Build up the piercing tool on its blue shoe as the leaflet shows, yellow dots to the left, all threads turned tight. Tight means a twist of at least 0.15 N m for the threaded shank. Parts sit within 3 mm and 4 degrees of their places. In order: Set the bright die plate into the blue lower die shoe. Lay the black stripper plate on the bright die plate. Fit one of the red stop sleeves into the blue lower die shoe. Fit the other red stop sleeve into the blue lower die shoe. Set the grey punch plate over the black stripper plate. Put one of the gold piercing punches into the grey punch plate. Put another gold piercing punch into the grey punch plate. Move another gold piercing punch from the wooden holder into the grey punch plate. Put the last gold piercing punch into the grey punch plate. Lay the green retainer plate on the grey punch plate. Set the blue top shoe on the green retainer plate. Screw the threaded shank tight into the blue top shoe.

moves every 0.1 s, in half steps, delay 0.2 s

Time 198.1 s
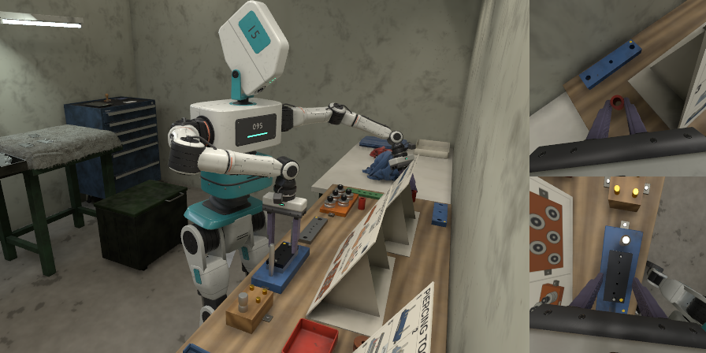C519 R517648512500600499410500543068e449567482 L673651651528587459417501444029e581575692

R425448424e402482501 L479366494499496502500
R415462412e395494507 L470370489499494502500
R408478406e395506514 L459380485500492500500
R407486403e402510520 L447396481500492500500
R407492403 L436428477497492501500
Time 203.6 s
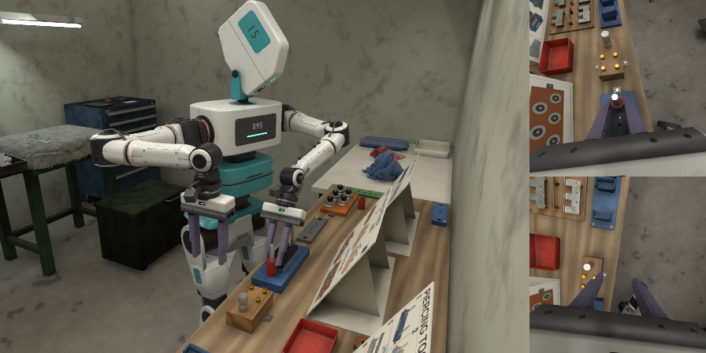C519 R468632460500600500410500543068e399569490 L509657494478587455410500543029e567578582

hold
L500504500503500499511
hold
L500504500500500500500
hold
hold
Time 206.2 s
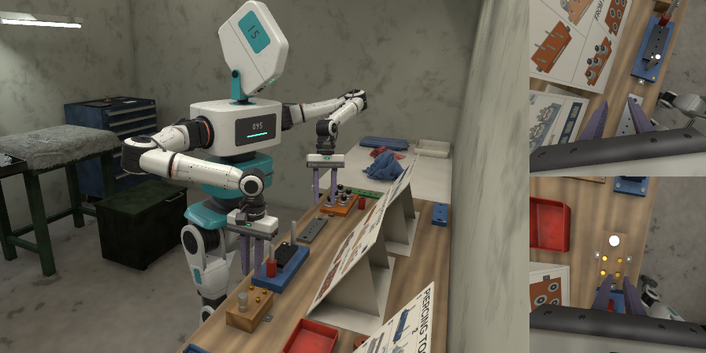C519 R495650471500600500410500544025e422571482 L564635570503597475400500490046e596556649

L582502610515476501500e478530615
L582504610514476503500e469540616
L582504610514478503500e461540603
L582502610514478503500
L582504610514476503500
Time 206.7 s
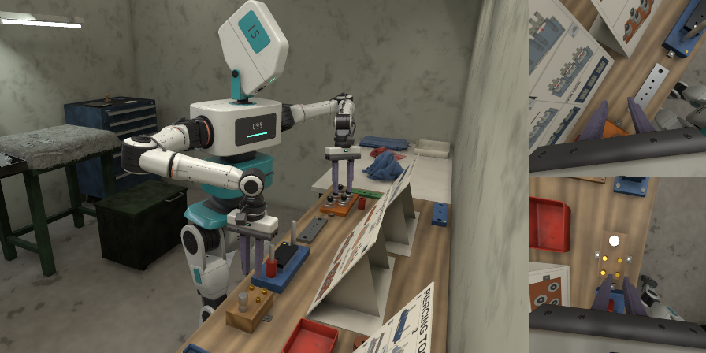C519 R495651471500600500410500544025e422571482 L585636600504599486405499469046e588565682

L584508611514476503500
L582512608514478503500
L576526602511478504500
L569540593511480504500
L553552572510486501500
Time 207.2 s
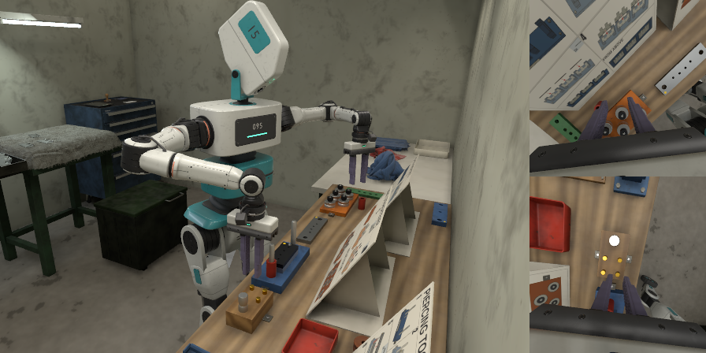C519 R495650471500600500410500544025e422571482 L604639626501600495413499451046e575577699

L536558547506490500500
L520548526
L509534512503498499500
L501518503
hold
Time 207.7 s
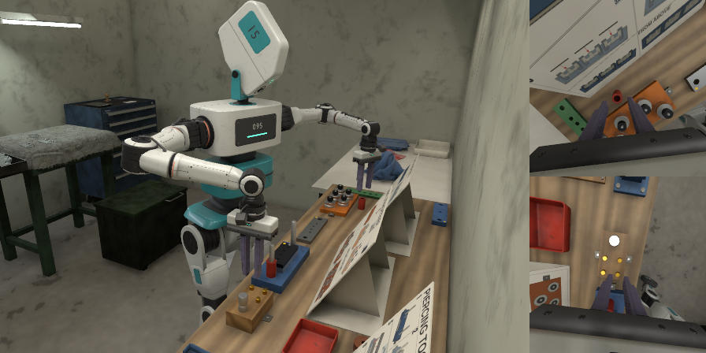C519 R495650471500600500410500544025e422571482 L613652638500600500417500444046e573578702

hold
hold
L501512503
L501526504
L499542504
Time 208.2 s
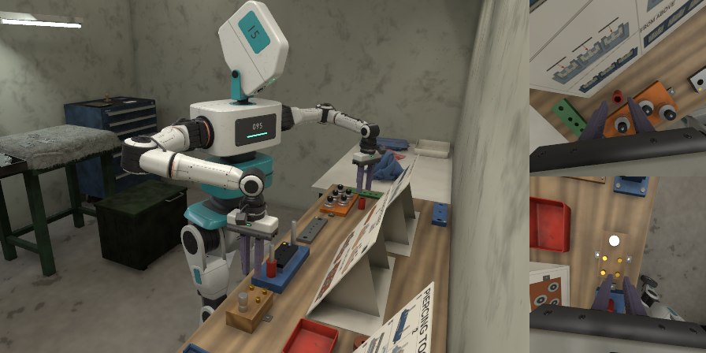C519 R495650471500600500410500544025e422571482 L613653638500600500417500444046e573578702

L499552502
L500546500
L500532500
L500516500
hold
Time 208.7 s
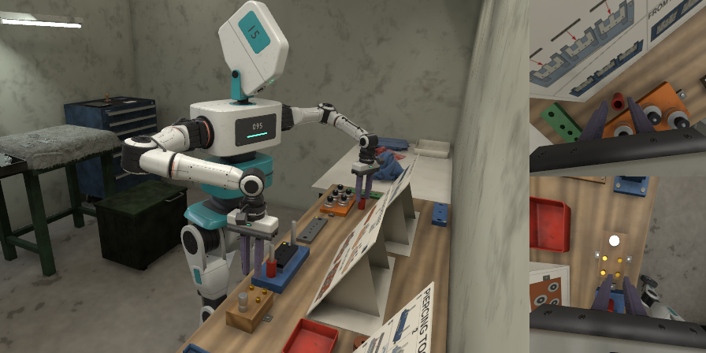C519 R495650471500600500410500544025e422571482 L613665639500600500417500444046e574578700

hold
L500500500500500500460
L500500500500500500460
L500500500500500500460
hold
L500500500500500500470
hold
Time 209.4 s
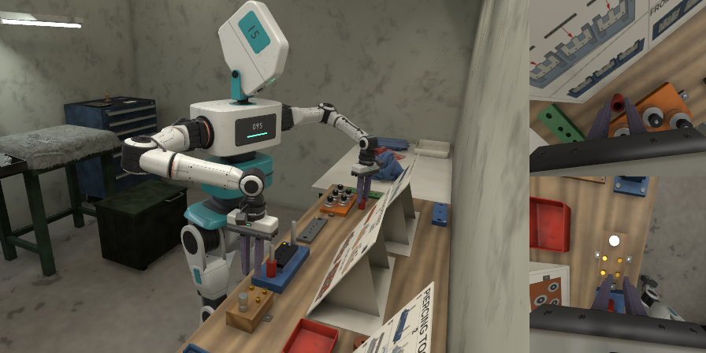C519 R495650471500600500410500544025e422571482 L613665639501600500417501444029e574578700

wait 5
L498486499
L498468499
L498440495
L493416489500502500500
L480400478502508501500
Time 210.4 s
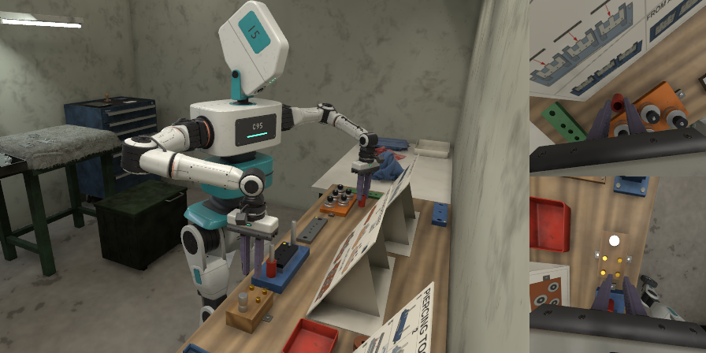C519 R495650471500600500410500544025e422571482 L612655638501600500417500444029e573578701

L469394463501512503500
L456406446499516502500
L442426430500520500500
L428450415500524500500
L420470403499528502500e548454430
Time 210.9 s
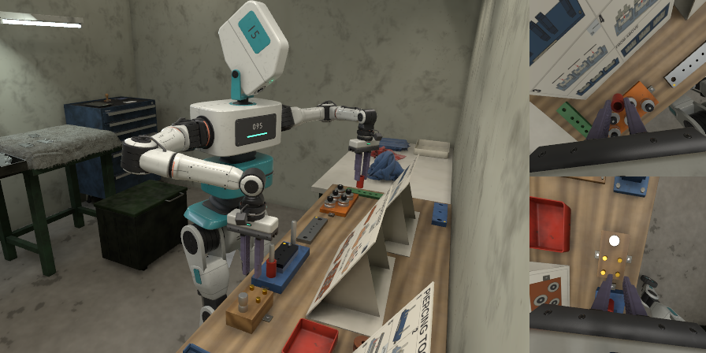C519 R495650471500600500410500544025e422571482 L601631624501600500410501457029e578574697

L416486398499530502500e551446418
L416494398500530500500e548446400
L413500399499530502500e542450390
L414502397499530502500e534454381
L414502397497530501500e522458372
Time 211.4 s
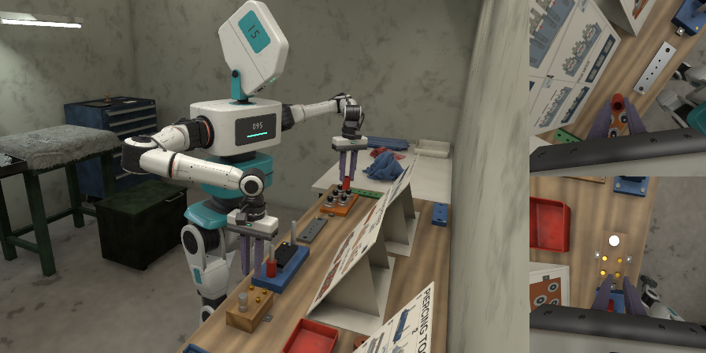C519 R495650471500600500410500544025e422570482 L578628596501600501401501484029e592560672

L412500394497530501500e510464365
L412500394497528501500e497472361
L412500394497528501500e484482360
L412500394499530504500e471486367
L414500395499530504500e459492371
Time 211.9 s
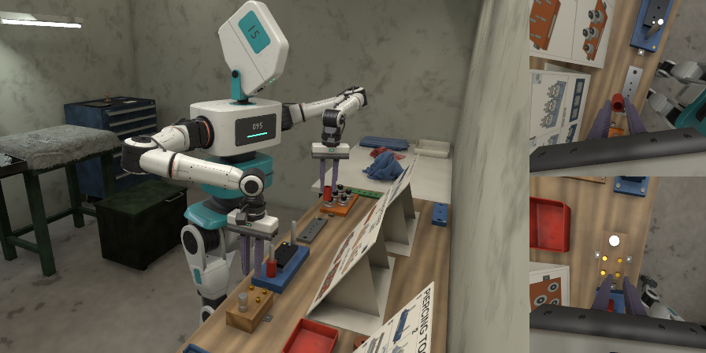C519 R495650471500600500410500544025e422570482 L557628570501600501400501509029e594551633

L414500395497530501500e450498378
L416500398496530501500e440502387
L426500410497526501500
L442500426497520501500
L461500448497514501500
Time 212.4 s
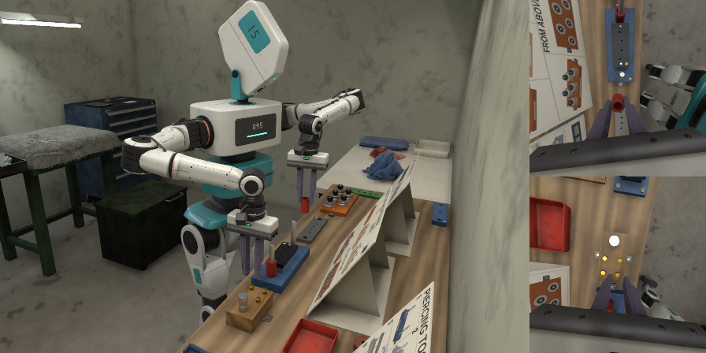C519 R495651471500600500410500544025e422571482 L534628542500600501407499536029e580551600

L477500469496508499500
L489500483498504499500
hold
hold
hold
